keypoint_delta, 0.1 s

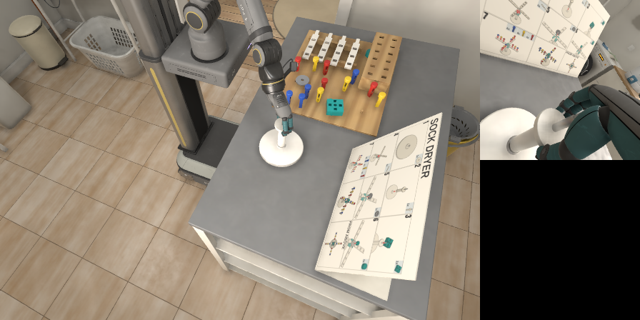R 77 728 534, 1 100 1, 30 1 -96, 45, tips 12 10 105, 18 68 105, 3 67 106. Base. Camera 1717, -6 87 49, 100 7 0

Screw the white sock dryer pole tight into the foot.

R502499501527501484471500510t502516498i499488499m501493499
